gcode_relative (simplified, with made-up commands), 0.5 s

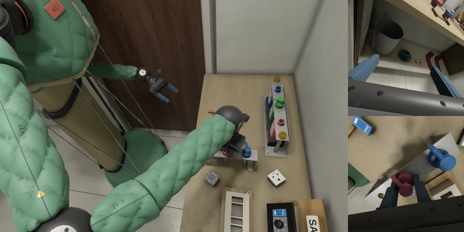R 680 -306 925, 0 0 -100, 85 -53 0, 31. L 397 129 756, 79 -43 -44, -31 -89 33, 110. Base. Camera 640 -683 1693, -19 57 -80, 98 8 -17

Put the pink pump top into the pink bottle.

T1 G91 G1 X0.1 Y0.4 Z30.8 A0.1 B0.1 C0.0 S21.3
